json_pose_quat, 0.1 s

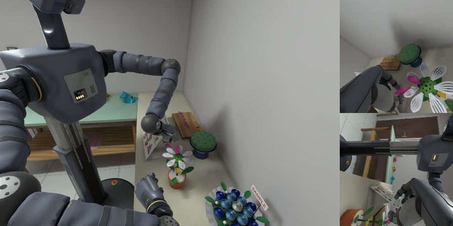R 512 -123 283, -1 79 -62, -98 11 16, 18, tips 15 24 124, 15 70 125, 6 44 74, -10 40 66, -22 39 59. L 465 114 276, -3 10 -99, -22 -97 -9, 5, tips 16 -31 124, 16 -59 126, 7 -44 70, -10 -41 63, -22 -39 57. Base. Camera 664 -408 802, -30 79 -53, 92 38 5
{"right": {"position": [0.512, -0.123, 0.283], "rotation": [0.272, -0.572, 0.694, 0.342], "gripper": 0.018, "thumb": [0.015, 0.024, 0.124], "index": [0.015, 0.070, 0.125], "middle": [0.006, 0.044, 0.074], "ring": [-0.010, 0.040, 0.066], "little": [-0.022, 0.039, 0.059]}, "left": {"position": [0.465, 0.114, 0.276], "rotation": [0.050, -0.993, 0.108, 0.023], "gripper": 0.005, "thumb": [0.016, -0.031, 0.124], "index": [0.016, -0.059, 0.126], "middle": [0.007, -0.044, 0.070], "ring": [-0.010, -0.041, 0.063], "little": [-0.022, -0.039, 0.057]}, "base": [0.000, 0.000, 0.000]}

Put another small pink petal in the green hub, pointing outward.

{"right": {"gripper": 0.017, "ring": [-0.010, 0.040, 0.065]}, "left": {"position": [0.478, 0.110, 0.268], "rotation": [0.070, -0.992, 0.101, 0.017], "gripper": 0.000, "thumb": [0.017, -0.035, 0.123], "index": [0.016, -0.055, 0.124], "middle": [0.007, -0.044, 0.071], "little": [-0.021, -0.039, 0.057]}}
